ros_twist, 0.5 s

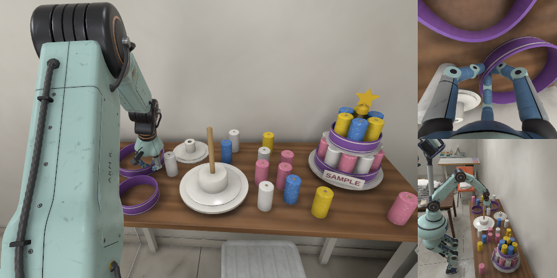R 530 146 32, 13 15 -98, 65 74 20, 7, tips 0 -14 144, 9 6 143, -10 6 143. Base. Camera -82 -164 559, 83 12 -55, 10 -99 -7

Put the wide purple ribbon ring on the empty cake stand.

twist: {linear: {x: -0.001, y: -0.001, z: 0.074}, angular: {x: 0.00, y: 0.00, z: -0.04}}
gripper: {position: 0.000}
thumb: {thumb_x: 0.000, thumb_y: 0.024, thumb_z: -0.011}
index: {index_x: -0.028, index_y: -0.016, index_z: -0.018}
middle: {middle_x: 0.027, middle_y: -0.016, middle_z: -0.017}
cmd_vel: {linear: {x: 0.000, y: 0.000}, angular: {z: 0.000}}
